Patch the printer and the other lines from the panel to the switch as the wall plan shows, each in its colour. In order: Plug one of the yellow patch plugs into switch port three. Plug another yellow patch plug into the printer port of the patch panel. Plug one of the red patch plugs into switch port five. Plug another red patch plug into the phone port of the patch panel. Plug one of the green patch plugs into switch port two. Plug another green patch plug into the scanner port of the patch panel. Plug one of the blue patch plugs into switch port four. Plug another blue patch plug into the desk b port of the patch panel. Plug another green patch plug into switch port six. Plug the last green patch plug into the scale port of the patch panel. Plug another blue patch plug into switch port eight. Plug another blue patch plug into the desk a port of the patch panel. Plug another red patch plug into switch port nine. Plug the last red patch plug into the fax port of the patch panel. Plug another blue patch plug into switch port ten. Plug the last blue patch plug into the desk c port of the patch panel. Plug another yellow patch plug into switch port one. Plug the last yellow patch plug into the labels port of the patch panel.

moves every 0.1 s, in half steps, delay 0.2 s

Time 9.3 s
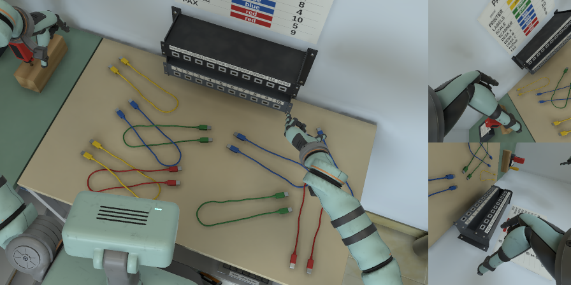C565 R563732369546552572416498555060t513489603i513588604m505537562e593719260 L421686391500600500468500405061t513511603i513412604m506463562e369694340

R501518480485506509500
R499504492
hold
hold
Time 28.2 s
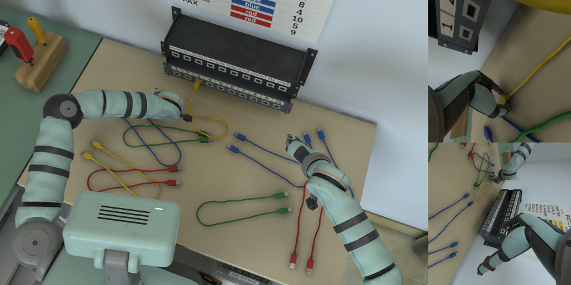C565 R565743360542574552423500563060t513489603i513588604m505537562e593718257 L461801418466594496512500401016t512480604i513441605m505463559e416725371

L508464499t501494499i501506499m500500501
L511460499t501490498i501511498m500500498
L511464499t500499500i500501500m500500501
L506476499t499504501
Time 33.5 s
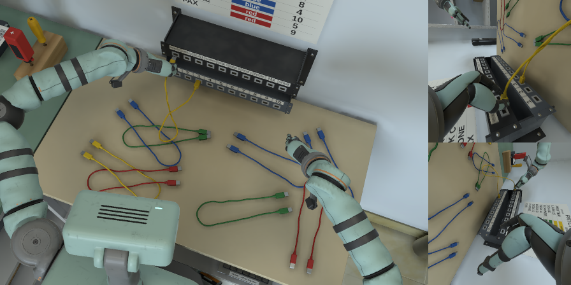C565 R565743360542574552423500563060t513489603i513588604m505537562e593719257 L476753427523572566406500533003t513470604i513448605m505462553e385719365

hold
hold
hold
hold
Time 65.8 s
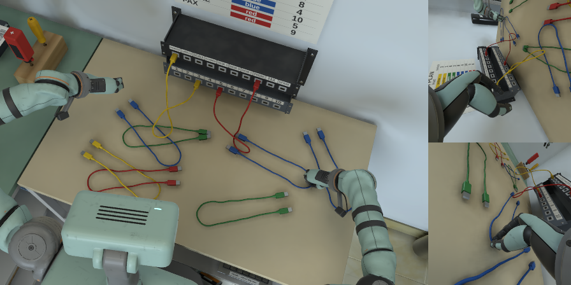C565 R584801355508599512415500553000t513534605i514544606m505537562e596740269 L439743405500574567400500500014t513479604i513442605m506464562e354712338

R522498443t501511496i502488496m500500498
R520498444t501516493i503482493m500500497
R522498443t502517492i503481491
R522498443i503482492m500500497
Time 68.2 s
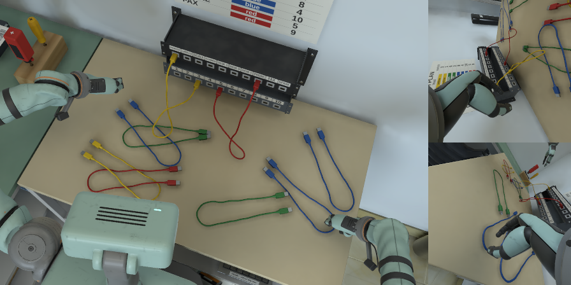C565 R595793321508599512415501553014t513521605i513558606m505536562e592722242 L439743404500574567400500500014t513479604i513442605m506464562e354712338

R498474499
R497444497501500498500
R495414496509500495500
R497394495520500488500
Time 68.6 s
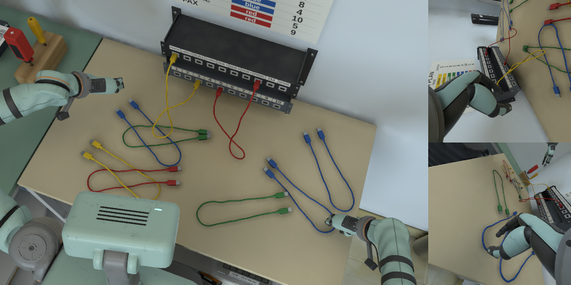C565 R595791322508599512415500553014t513521605i513558606m505536562e592721242 L439743405500574567400500500014t513479604i513442605m506464562e354712338

R495390493532500480500e470478439
R494400492542500475500
R494416492544500474500
R496436492542498475500e469506443
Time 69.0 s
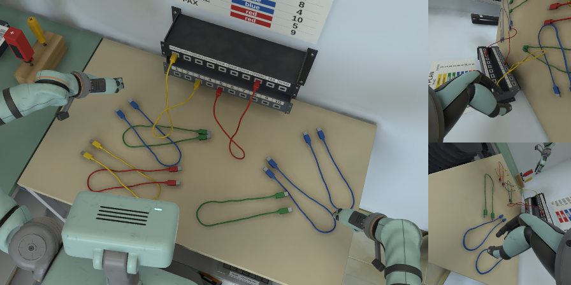C565 R595770321517595526415501553014t513521605i513558606m505536562e586715231 L439743405500574567400500500014t513479604i513442605m506464562e354712338

R497458495532498480500e482520456
R497476497521500487500e490522471
R498488499512500495500
hold
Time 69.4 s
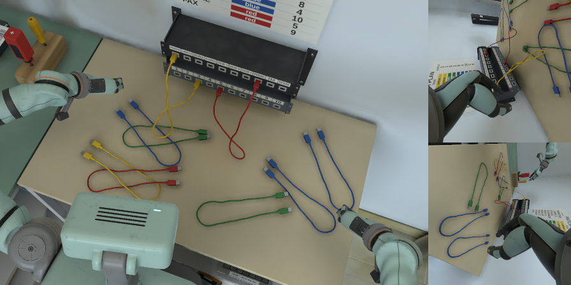C565 R594755321534578553415501553014t513521605i513558606m505536562e579715218 L439743404500574567400500500014t513479604i513442605m506464562e354712339

hold
B500501500
B501508500
B501521500
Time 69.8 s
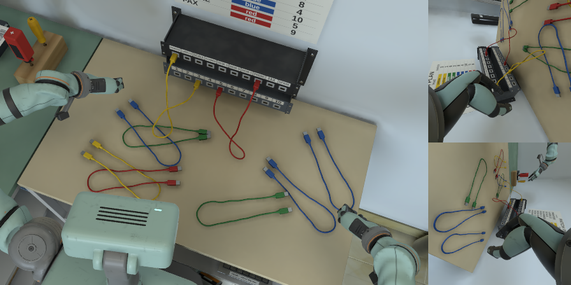C565 R594753321535574557415500553014t513521605i513558606m505536562e578717216 L439743405500574567400500500014t513479604i513442605m506464562e354712339

B501535500
R483490504500500497500 B502546500
R486490501 B503554499
L494498501500500500500 B502556499
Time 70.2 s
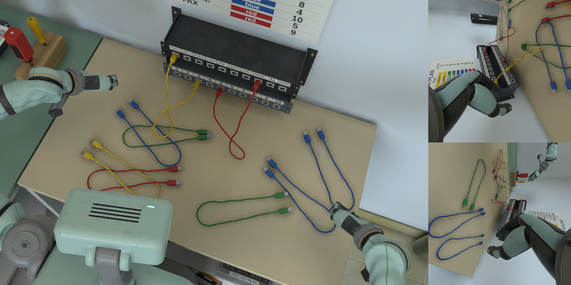C565 R588754324535575557415499553014t513521605i513558606m505536562e570717219 L433743407499574567400500500014t513479604i513442605m506464562e345713341

B502553500
L508494494 B502546500
B502536499
B501522500
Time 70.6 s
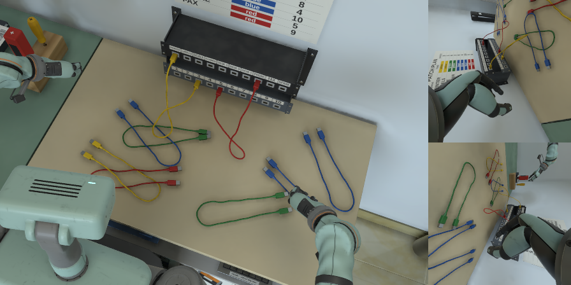C565 R563753333536574557415501553014t513521605i513558606m505536562e547717228 L408743417500574567400500500014t513479604i513442605m506464562e324712351

hold
hold
R492506491500508503500 B500500500
R465510495499520502500e487498484
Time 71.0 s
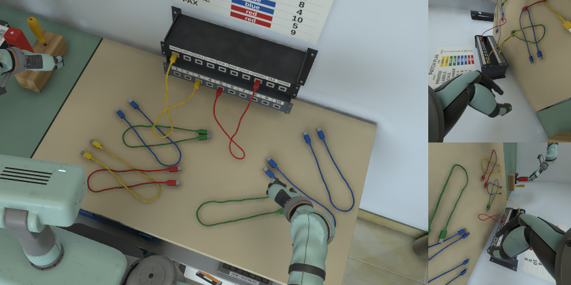C565 R553753337536574556415501553014t513521605i513558606m505536562e538717232 L398743421500574567400501500014t513479604i513442605m506464562e314712355

R436516509497532500500
R421522520499540502500
R435520522502532501500
R455516520502518501500
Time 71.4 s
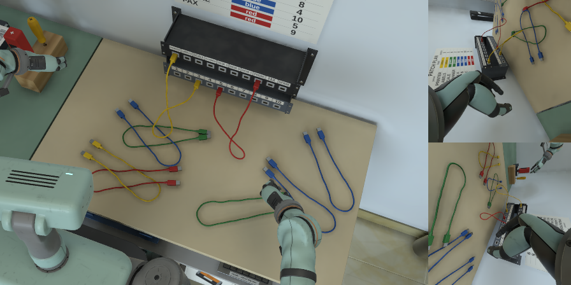C565 R550756336541575552422500562014t513521605i513558606m505536562e535715230 L400743420500574567400500500014t513479604i513442605m506464562e314713355

R468514517499514502500
R472512515502514501500e487448547
R469508516502514501500e470430558
R473506511e464434556
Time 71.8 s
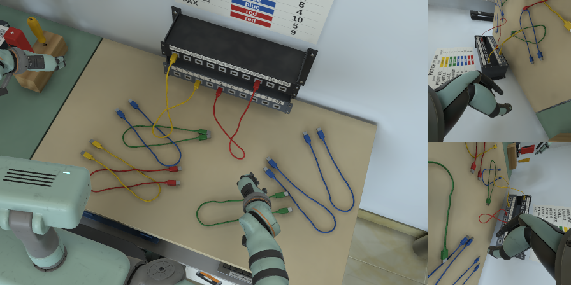C565 R537761341551576540438501578014t513521605i513558606m505536562e532701237 L399743420500574567400500500014t513479604i513442605m506464562e314713355

R485504503e478464533
hold
R503498497502500501500
hold
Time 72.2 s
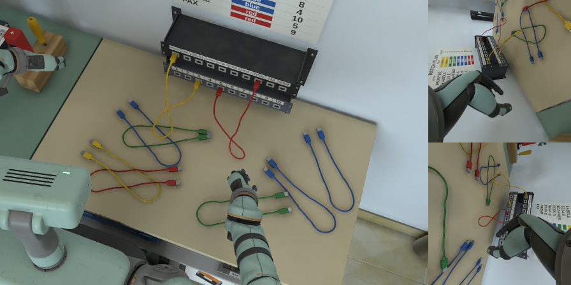C565 R531763344553576537443500582014t513521605i513558606m505536562e525689247 L399743421500574567400500500014t513479604i513442605m506464562e314712355

hold
hold
hold
R503496500502504501500
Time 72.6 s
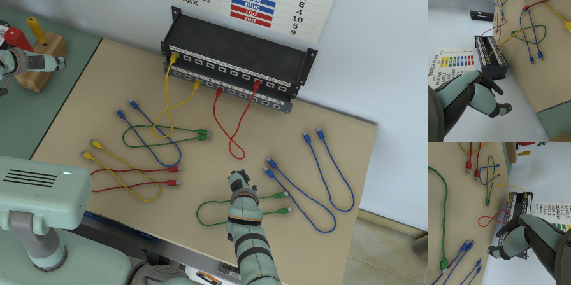C565 R532763343553576537443499582014t513521605i513558606m505536562e525689247 L399743420500574567400500500014t513479604i513442605m506464562e314712355

R510494503505510507500
R519494508511518515500
R524496515513528521500e553558489
R523504522512534526500e567574498
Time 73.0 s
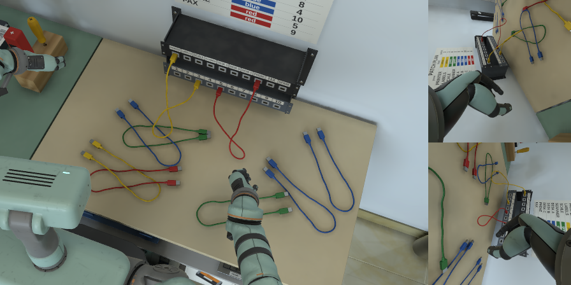C565 R533763344553577537446497584014t513521605i513558606m505536562e527690247 L399743420500574567400500500014t513479604i513442605m506464562e314712355

R514514530510536532500e574586514
R498522540506534536500e577592538
R476530551499530536500e573592568
R450532557491522529500e562582598
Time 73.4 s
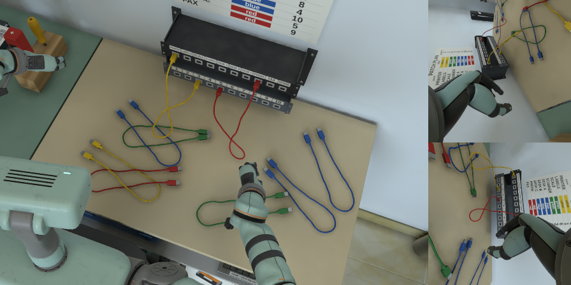C565 R537764348546582533466482592014t513521605i513558606m505536562e540705246 L399743420500574567400500500014t513479604i513442605m506464562e314713355

R428528562485516519500e547564625
R412516560481510508500e524542647
R407506550481504495500e500512648
R410494540481500482500e480488644
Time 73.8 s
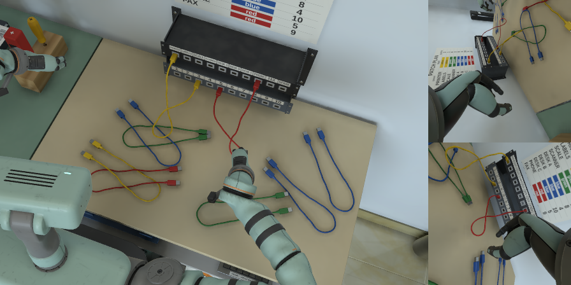C565 R527772361529594520492482598014t513521605i513558606m505536562e553723267 L399743420500574567400500500014t513479604i513442605m506464562e314712355

R420480530485498472500e464474631
R434472523491498467500e450462614
R450470516497498466500e447458589
R463470511500498469500e451460566
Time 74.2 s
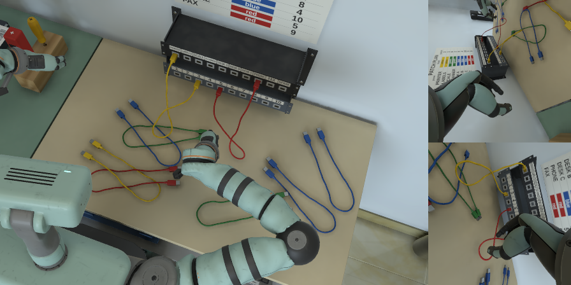C565 R508772371540592506492497600014t513521605i513558606m505536562e550721298 L399743421500574567400500500014t513479604i513442605m506464562e314712354

R476476507502498476500e460470545
R487484503501498486500
R496492499
hold
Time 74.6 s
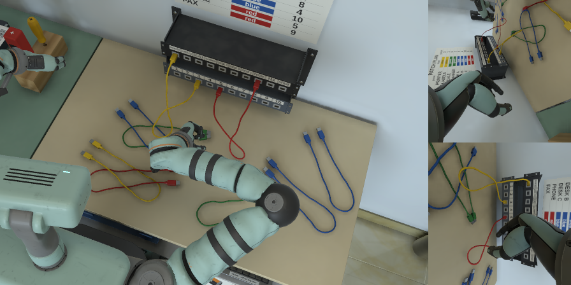C565 R500767374558581505491500600014t513521605i513558606m505536562e539712313 L399743421500574567400500500014t513479604i513442605m506464562e314712354

hold
hold
hold
hold
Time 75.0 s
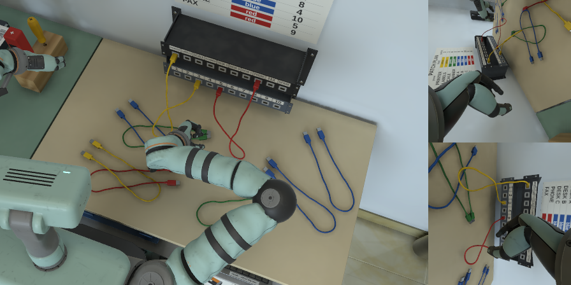C565 R499766375561579506490500600014t513521605i513558606m505536562e538712314 L399743420500574567400500500014t513479604i513442605m506464562e314712354

R501496496
hold
R501498496
hold
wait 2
